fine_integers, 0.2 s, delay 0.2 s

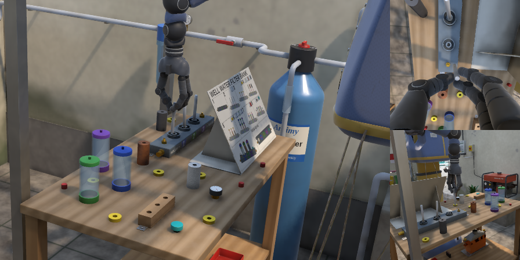R 775 -278 183, -4 -2 -100, -100 -1 4, 0, tips 0 -12 176, 15 15 178, -15 7 176. Base. Camera -21 1427 798, 36 -87 -35, -91 -41 8
77505,-27829,18256,21987,-21828,-284,0,0,-1181,17578,1517,1473,17822,-1517,660,17643,0,0,0

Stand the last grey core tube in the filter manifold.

79964,-34566,17267,21933,-21775,-247,33,0,-981,17578,1517,972,17604,-1517,599,17657,2,2,-3
